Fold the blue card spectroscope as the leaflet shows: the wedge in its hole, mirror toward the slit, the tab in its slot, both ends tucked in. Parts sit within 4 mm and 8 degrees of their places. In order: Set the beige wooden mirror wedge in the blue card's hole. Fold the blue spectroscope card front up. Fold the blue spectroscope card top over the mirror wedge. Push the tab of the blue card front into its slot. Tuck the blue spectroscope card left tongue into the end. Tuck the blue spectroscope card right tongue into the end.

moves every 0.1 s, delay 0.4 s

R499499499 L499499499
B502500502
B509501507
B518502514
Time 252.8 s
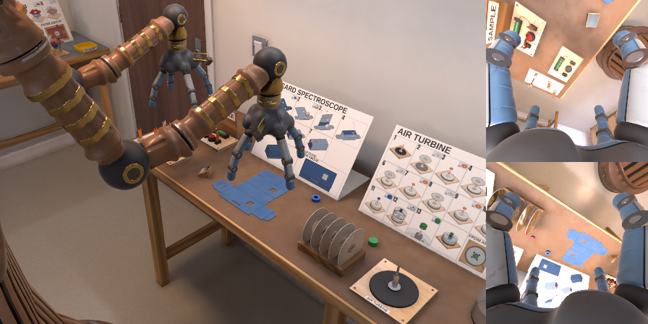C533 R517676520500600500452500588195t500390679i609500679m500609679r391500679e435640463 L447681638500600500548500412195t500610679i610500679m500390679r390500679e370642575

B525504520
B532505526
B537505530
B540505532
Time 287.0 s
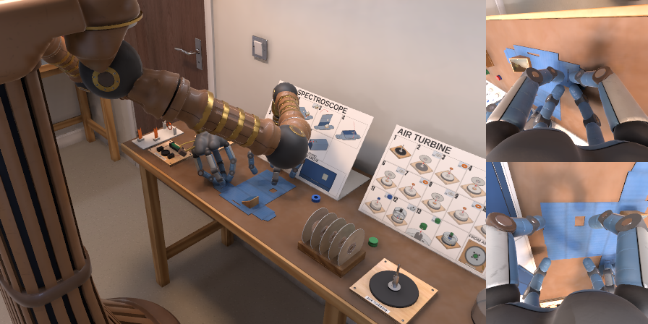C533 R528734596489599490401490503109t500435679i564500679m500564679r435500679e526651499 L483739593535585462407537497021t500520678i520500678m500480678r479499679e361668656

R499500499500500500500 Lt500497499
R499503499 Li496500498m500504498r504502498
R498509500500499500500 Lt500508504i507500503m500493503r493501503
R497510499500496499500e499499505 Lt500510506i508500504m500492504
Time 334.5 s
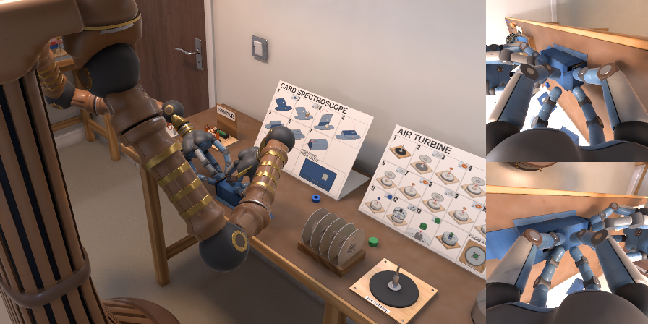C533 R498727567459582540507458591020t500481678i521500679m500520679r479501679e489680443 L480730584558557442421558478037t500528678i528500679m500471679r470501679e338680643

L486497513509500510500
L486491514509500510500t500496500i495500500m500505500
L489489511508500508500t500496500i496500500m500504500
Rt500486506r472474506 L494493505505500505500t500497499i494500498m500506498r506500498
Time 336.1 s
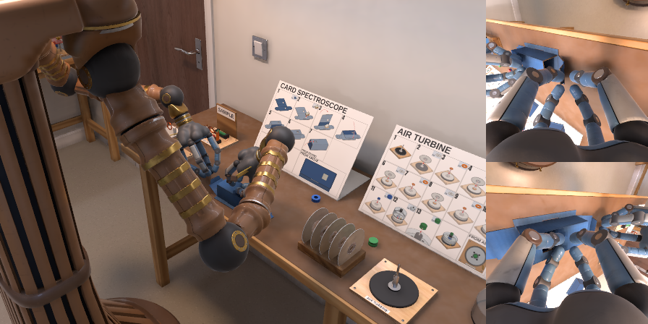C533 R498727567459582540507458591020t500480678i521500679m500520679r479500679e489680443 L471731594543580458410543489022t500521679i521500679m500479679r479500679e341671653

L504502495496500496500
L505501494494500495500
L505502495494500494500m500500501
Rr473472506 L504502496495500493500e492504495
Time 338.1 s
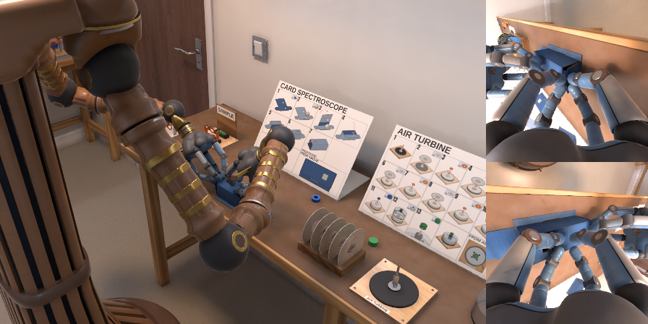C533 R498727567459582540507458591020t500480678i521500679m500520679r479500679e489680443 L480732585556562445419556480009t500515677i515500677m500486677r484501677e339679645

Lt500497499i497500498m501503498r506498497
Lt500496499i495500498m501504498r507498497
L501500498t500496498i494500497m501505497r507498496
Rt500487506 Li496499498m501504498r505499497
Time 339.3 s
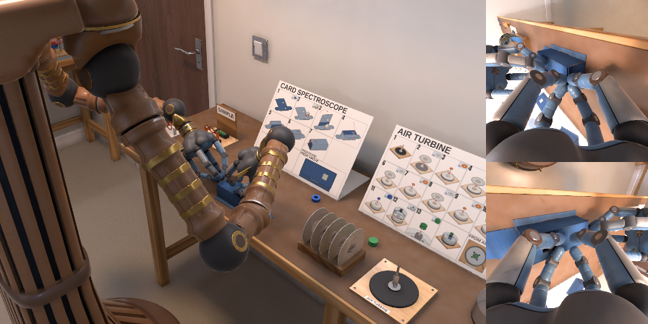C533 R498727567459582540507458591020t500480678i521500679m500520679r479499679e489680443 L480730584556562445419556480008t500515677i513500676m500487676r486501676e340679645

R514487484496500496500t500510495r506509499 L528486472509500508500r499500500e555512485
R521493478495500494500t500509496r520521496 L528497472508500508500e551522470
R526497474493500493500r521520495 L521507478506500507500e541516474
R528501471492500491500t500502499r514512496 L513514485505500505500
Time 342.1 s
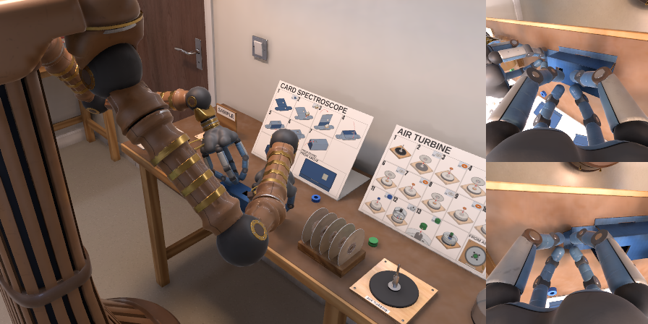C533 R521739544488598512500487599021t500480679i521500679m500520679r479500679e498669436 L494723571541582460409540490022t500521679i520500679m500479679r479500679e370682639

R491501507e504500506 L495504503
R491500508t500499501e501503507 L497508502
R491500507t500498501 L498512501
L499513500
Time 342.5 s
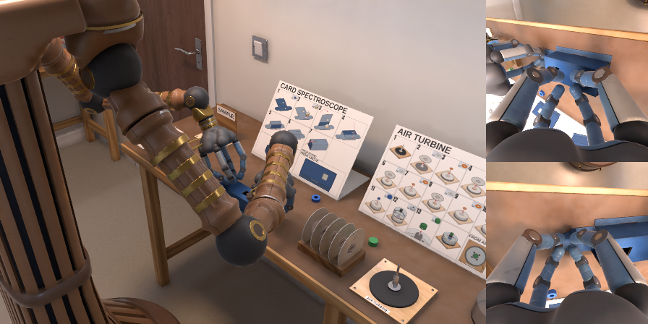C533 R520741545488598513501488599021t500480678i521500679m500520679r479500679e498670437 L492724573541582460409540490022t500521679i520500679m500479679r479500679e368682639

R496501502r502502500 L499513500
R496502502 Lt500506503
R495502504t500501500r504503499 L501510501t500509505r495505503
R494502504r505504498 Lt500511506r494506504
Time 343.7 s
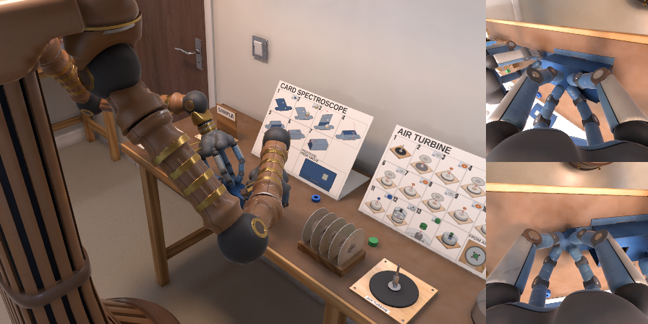C533 R517740549489599512502488599023t500477680i521500679m500520679r475496681e499671439 L491728573541582460409541490015t500514675i520500679m500479679r484497676e366683638

R493499506t500499501r516512492 Lt500523510r485509506
R492501506r518513492 Lt500524510r484509507
Rr519513491 Lt500524510r483509507
R493498505r521514490 Lt500525510
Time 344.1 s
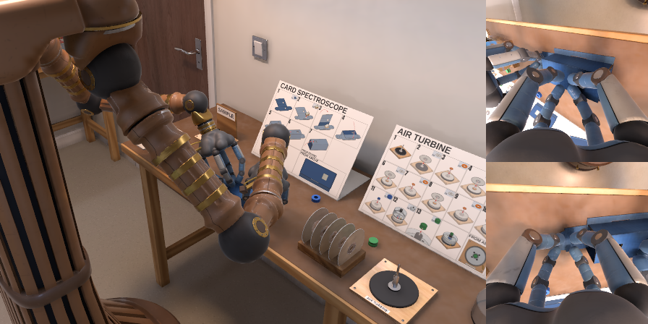C533 R516737549489599512502488599020t500481678i521500679m500520679r472495682e500671440 L491728574541582460409541490016t500515676i520500679m500479679r484499677e366683638

R495497503r522515489 Lt500526510r482508507
R501498497r523515488 Lt500526510r481508507
R507502491r512508493 Lt500526510r480507507
R511504489r493498504 Lt500527510
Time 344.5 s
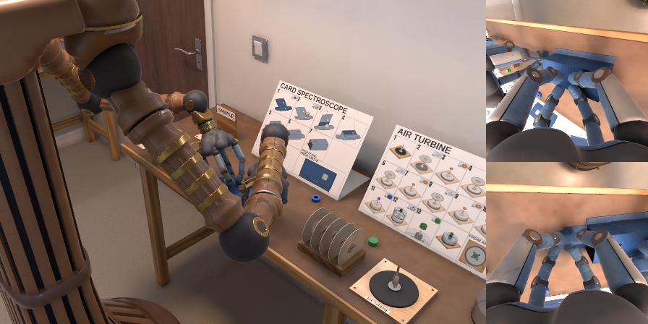C533 R516738550489599512503489599021t500480679i521500679m500520679r472495682e500671440 L492727574541582460409541490018t500517676i520500679m500479679r483500677e366683639

R506505493r489496506 Lt500527511r479507508
Rr490496506 Lr478507508
R500500500r494494503 Lt500528510r477507508
Lt500528510r477506508
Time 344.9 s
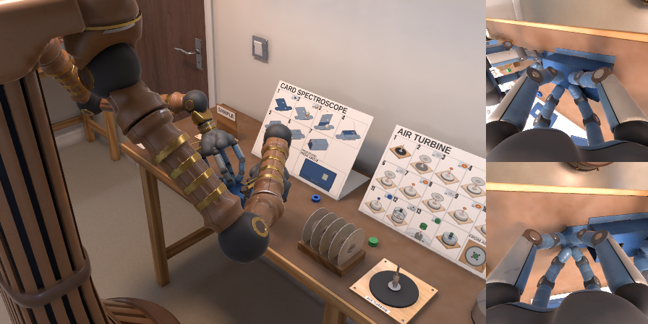C533 R518737548488599512501488599022t500480679i521500679m501521679r491508672e500670439 L492727574541582459409541490018t500517676i520500679m500479679r483501677e366683638

Lr476506508
hold
Lr475505509
R500502502500498500500 Lt500528510
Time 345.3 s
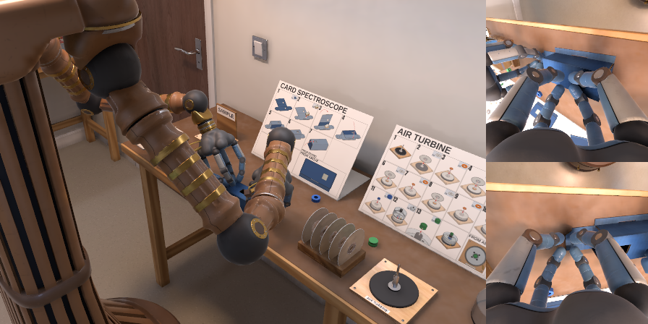C533 R519739546488598513501487599022t500480679i521500679m500521679r480502679e499670437 L492727574541582460409541490019t500518677i520500679m500479679r482501677e366683639

R500506503500497500500 Lr474504509
R498506504498498498500 Lr473504509
R496503505495499495500
R495500504498500498500 Lt500529510r472504509
R496500503503500503500
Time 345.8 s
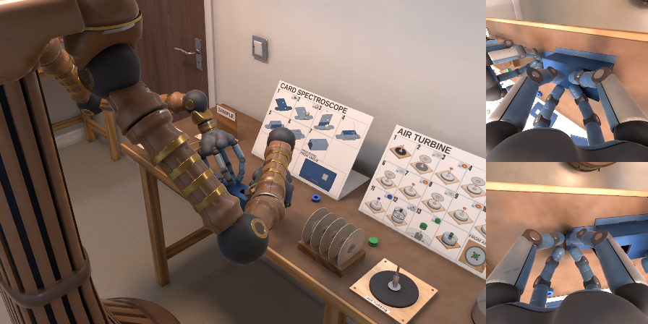C533 R519739547488598512500487599022t500480679i521500679m500521679r479500679e499670438 L492727574541582460409541490019t500518677i520500679m500479679r482501677e366683639

R497499502506500506500 Lr471503510
R496499503508500508500 Lr470503510
R496499502511500512500 Lr469502510
R497498501514500515500r501502499
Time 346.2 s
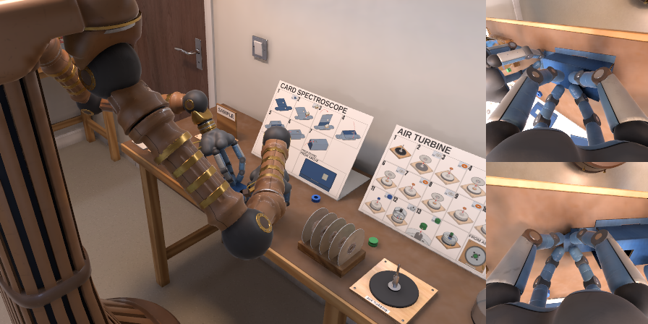C533 R518741548491599509498491600021t500480679i521500679m500520679r479500679e501670441 L492727574541582460409541490019t500518677i520500679m500479679r482501677e366683638

R495499503510500511500t500502499 Lr468501510
R494502505r502503499
R493503505502500502500 Lr467501510
R496501503503500502500 Lt500529510
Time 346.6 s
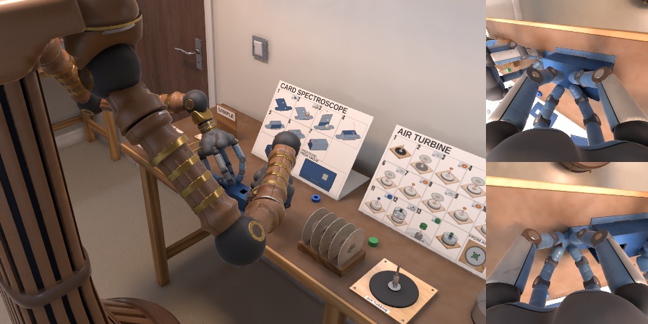C533 R518740548479596520500480598023t500478680i521500679m500520679r478498679e497671437 L492727574541582460409541490019t500518677i520500679m500479679r482502678e366683639

R498499501504500504500r502501500 Lr466500510
R498500501505500507500 Lr466500511
R499500501508500509500 Lr465500511
R500499500511500512500
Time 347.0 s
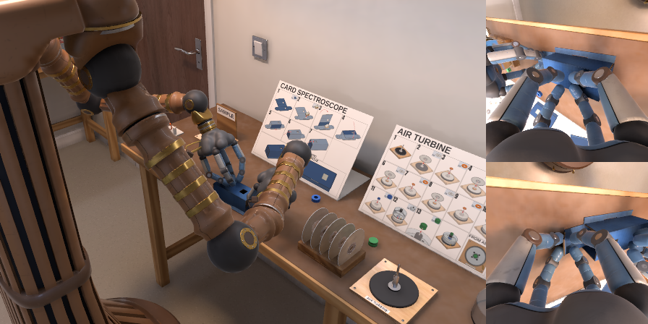C533 R517740550470591529502471596021t500480679i521500679m500520679r479500679e493673436 L492727574541582460409541490019t500518677i520500679m500479679r482501678e366683639

R500496499514500516500 Lr465500511
R500493499517500518500 Lr464500511
R499490502514501514500 Lr464499511
R496488504508501509500
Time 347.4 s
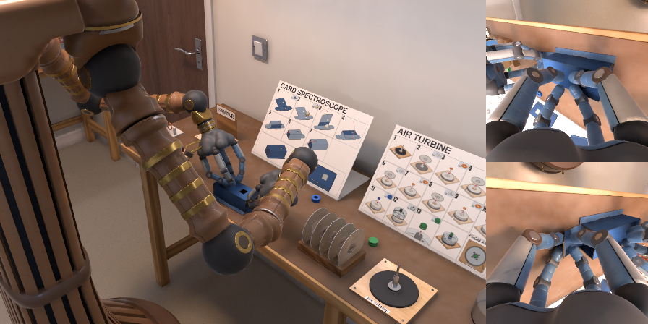C533 R516740550462585536505463593021t500480679i521500679m500520679r480500679e490675435 L492727574541582460409541490019t500518677i520500679m500479679r481501678e366683638

R493489506504500505500 Lr463499511
R492490507r501500499e501500501
R491491508501500501500e501500500
R491492508502500502500r501501499 Lr462499510
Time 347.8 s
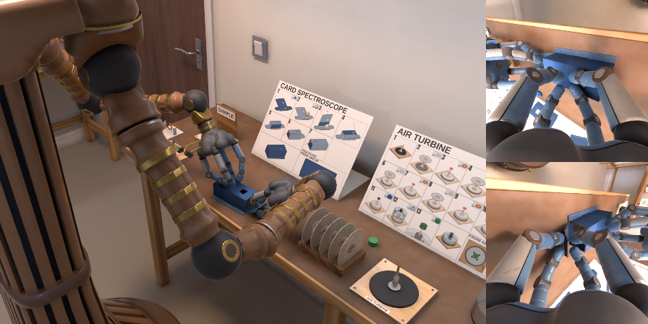C533 R515736551444564553516445582021t500479679i521500679m500520679r480500679e485680437 L492727574541582460409541490020t500519677i520500679m500479679r481501678e366683638

R497497502501500501500
R505503494499500499500 Lt500528510r462499511
R510507490498500497500
R512507489496499496500r503502499 Lt500527509r462500510
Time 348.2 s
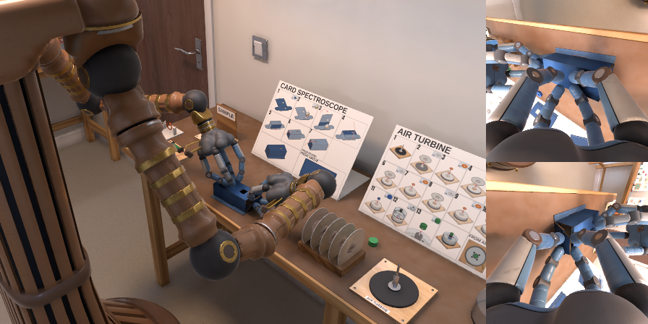C533 R512731554442559556519443580021t500479679i521500679m500521679r478499679e484681437 L492727574541582460409541490020t500519677i520500679m500479679r481500678e366683638

R511502490494500493500r501501499
R510497491491500490500r500499500
R509493491489500488500 Lr462501511
R509491491489500488500r499499501
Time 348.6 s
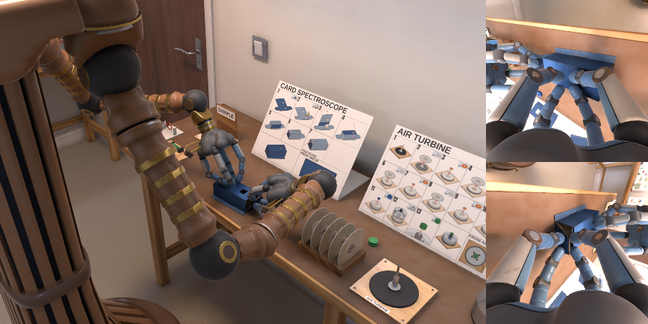C533 R514732552442560556518443580022t500480679i521500679m500521679r479500679e484681437 L492727574542582460409541490020t500519677i520500679m500479679r480499678e366683638

R506493494493500492500
Re506493497 Lt500526509
Lt500525509
hold
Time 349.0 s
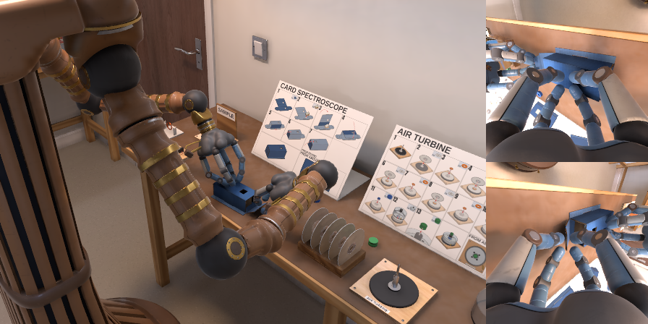C533 R519732547451574547511452587021t500480679i521500679m500521679r480500678e489676433 L492727574542582460409541490020t500519677i520500679m500479679r479499678e366683638

hold
R500506499503500504500 Lt500524509
R501514498508500508500 Lr463502510
R499513500507500507500
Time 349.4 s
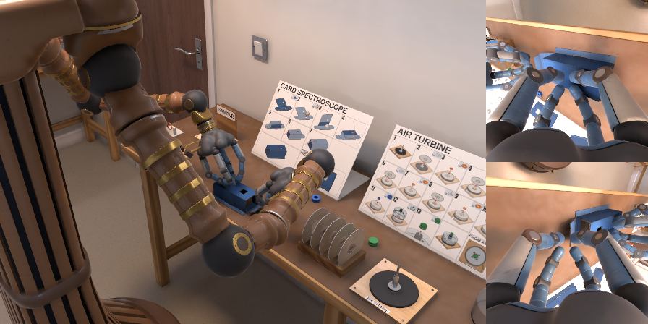C533 R521731546457580542508457590021t500480679i521500679m500521679r479500679e492672431 L492727574542582460409541490021t500520677i520500679m500479679r479499678e366683638

R496509504
R494506506500500501500 Lt500523509
R492504507501500501500
R491502507502500502500m501502501 Lr464503510
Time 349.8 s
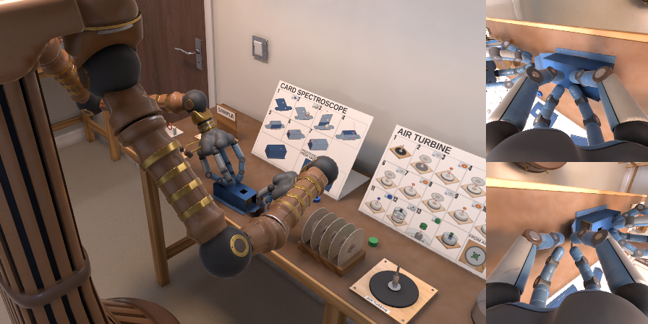C533 R521734545452574546510453587021t500480679i521500679m500521679r479500679e489674432 L491727574542582460409541490021t500520677i520500679m500479679r479499678e366683638

R492500507502500503500i501502501
R492498507502500503500 Lt500522509
R492497507503500502500i501501501
R492497507503500502500
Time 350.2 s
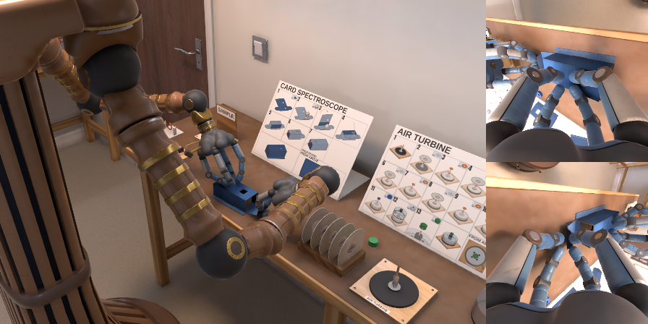C533 R519736547449571549512450586020t500480679i520499678m500519678r479500679e488677434 L491727574541582460409541490021t500520677i520500679m500479679r479499678e366683638

R493498507502500503500t500501500i499500501m500499500r502500500 Lt500522509r464504510
R493499506502500503500t500502499i498500499m500497498r503500498
R493500506503500503500t500507497i489500495m500489495r511500495 Lt500522509
R495499505t500512494i482500490m500482490r518500490 Lr465505510
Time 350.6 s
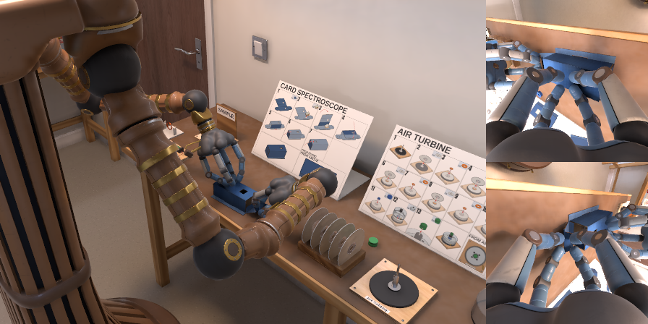C533 R516735550446567551514447584021t500480679i520500679m501521679r479500679e486679436 L491727574541582460409541490020t500519677i520500679m500479679r479499678e366683638

R496498503t500511494i483499490m499483491r517500491
R496497503t500503498i493499496m499493496r508501495
R496496502t500502499i493499496m499493496r508502495 Lt500521509r465506511
R496495503t500501499i495500497m499495497r507502496
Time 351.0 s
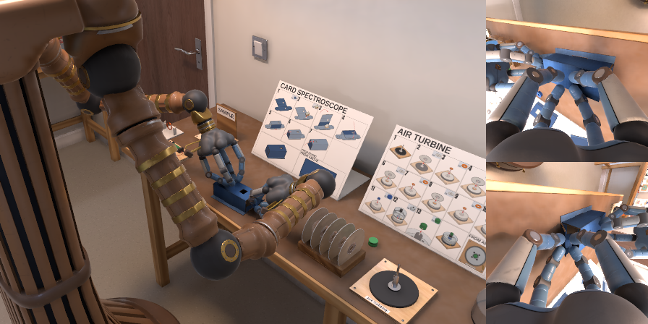C533 R513734553443562554517445582015t500482678i518501678m501517677r483500677e484681437 L491727574541582460409541490020t500519678i520500679m500479679r479499678e366683639

R496495503t500502499i494500497m500494497r508502496
R496495504t500501500i496500498m500496498r506502497 Lt500521508r465507510
R496496504t500498502i501500501m500501501r500502500
R495498504t500498501i501500500
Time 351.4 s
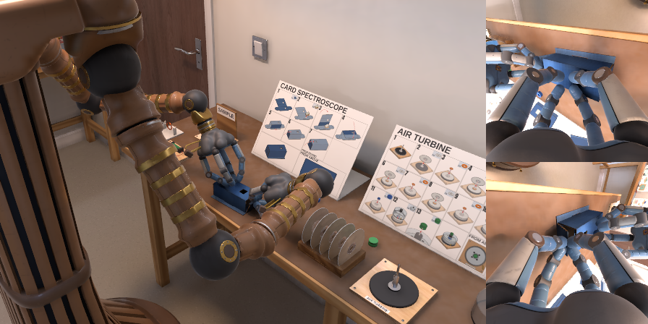C533 R512733554443562554517444581004t500488675i512500675m500512675r487498676e484681438 L491727574541582460409541490020t500519678i520500679m500479679r479499679e366683639

R494499504
R495500504t500501499i498500499m500498499r503502499
Ri497500499m500497499r504502499 Lr465508509
Rt500503499i496501498m500496498r505502498 Lt500520507
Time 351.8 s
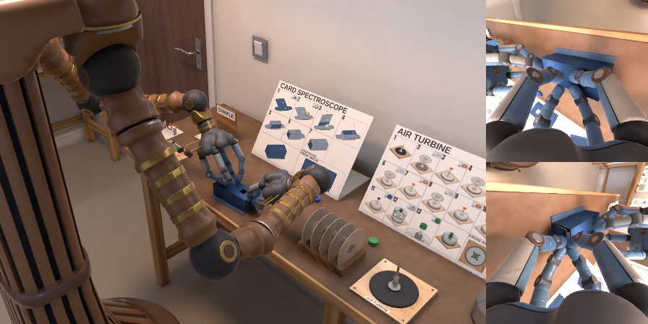C533 R511732555443562554517444581004t500487676i512500675m500511675r488498675e484681438 L491727574541582460409541490020t500519678i520500679m500479679r480499679e366683639

Rt500503499i495501498m501496498r506502497
R498500501m501495497r507502496
R502494498t500500499i498501499m500499499r503502498e505496497
R507487493t500497501i503501501m500503501r498502500e507492494 L499513499r465508510
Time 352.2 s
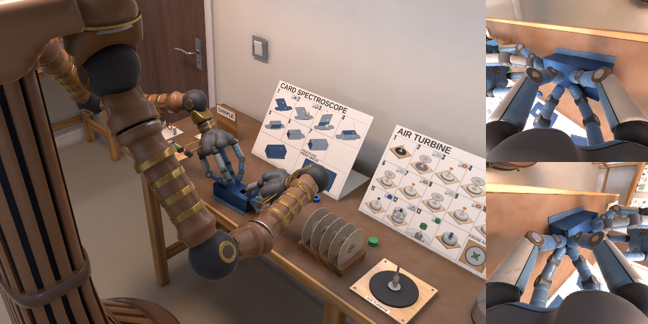C533 R510731556443562554517444581006t500486676i512499675m499512675r487498676e483681438 L491727574541582460409541490020t500519678i520500679m500479679r480499679e366683639

R507478490497500496500t500489503i513500504m500513504r488501503e509488489 L499505499500499501500r465509510
R501471491492500492500t500485502i519500503m501519503r482501503 L499493498500498501500
R496468489490500489500t500481502i521500503m500522503r479500503 L498484498t500516506
R493469485490500488500t500484501i518500501m500518501r482500501 L497478500500499500500t500508502i502500500m500498500r473506505
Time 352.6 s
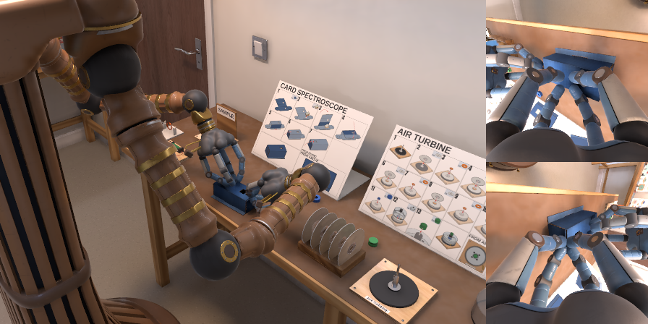C533 R510729555443562554517444581005t500486676i512500675m499512675r488499676e484681437 L491727574541582460409541490020t500519678i520500679m500479679r479499679e366683639

R492472480490500489500 L489472504501499501500t500497496i508500500m500492500r479503500
R492475478490500489500 L479468507502500502500t500497495i513500500m500487500r500496495e497488515
R494481481491499491500i502500500 L468474509503500503500t500503496i517500501m500484501r510493493e488488517
R495487486493499494500 L461483512503500504500t500505498m500487501r514494494
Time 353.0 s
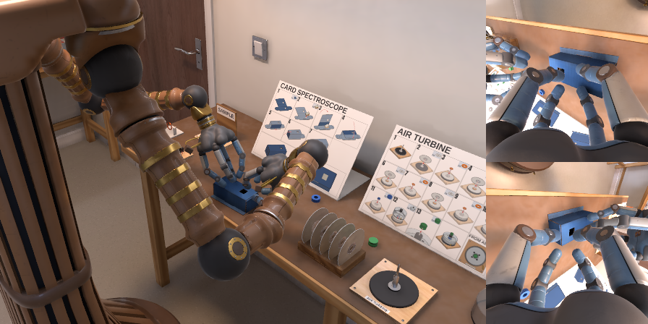C533 R512718550452575546510453587045t500467679i532500679m500532679r468500679e489674431 L491721573541582461409540489039t500538685i521500679m500479679r455506687e367683639

R497493492 L458490514503500504500i507500500r509497496
R499498497499500499500 L457493514503501504500m500497500r505499498
R499500500 L463496511502501504500
L472498508502501503500
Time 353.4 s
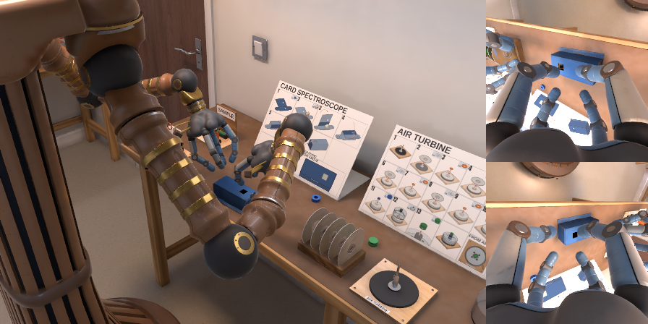C533 R509709542464586535505464593059t500461679i540500679m500540679r460500679e493665423 L483710576540584463408538489048t500536680i532500679m500468679r450503683e364679644

L484499504
L493500501
L498500501500500501500
hold
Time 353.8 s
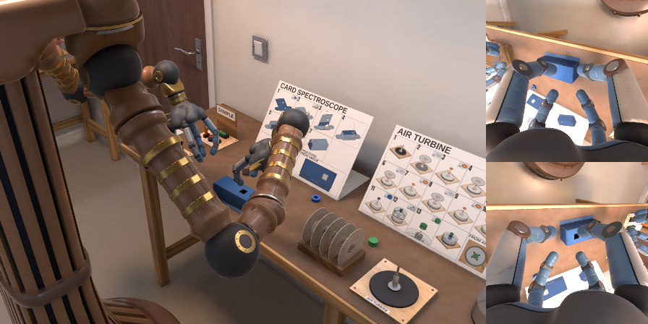C533 R509707540466588533504467594059t500461679i540500679m500540679r460500679e493663422 L465707583536587467407534491059t500539679i539500679m500460679r459500679e351677648

hold
hold
hold
hold
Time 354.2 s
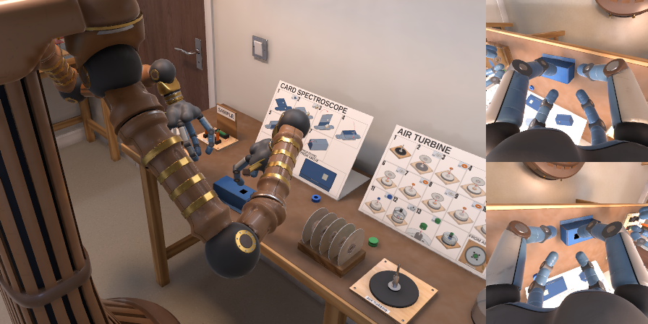C533 R509707540466588533504467594059t500461679i540500679m500540679r460500679e494663422 L462707584535588468406533491059t500539679i539500679m500460679r459500679e348676649

hold
hold
hold
hold
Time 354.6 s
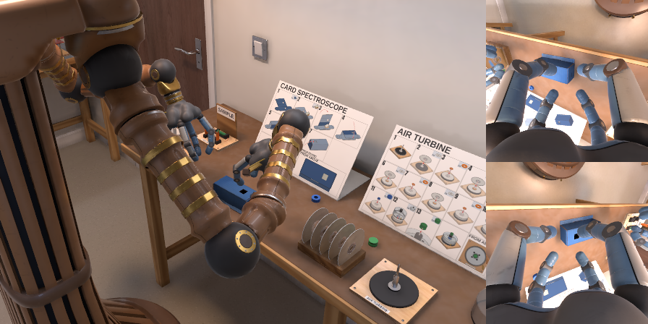C533 R509707540466588533504467594059t500461679i540500679m500540679r460500679e494663422 L462707584534588468406533491059t500539679i539500679m500460679r459500679e348676649

hold
hold
hold
hold
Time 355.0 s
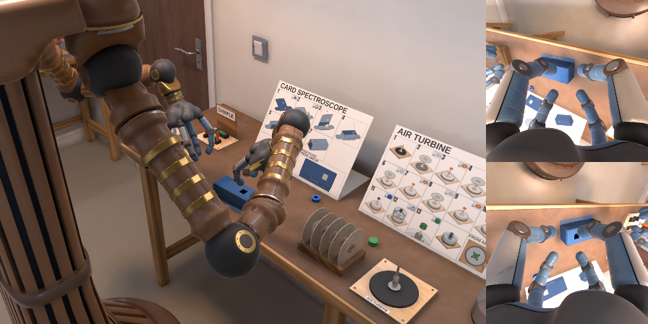C533 R509707540466588533504467594059t500461679i540500679m500540679r460500679e494663422 L462707584534588468406533491059t500539679i539500679m500460679r459500679e348676649

done
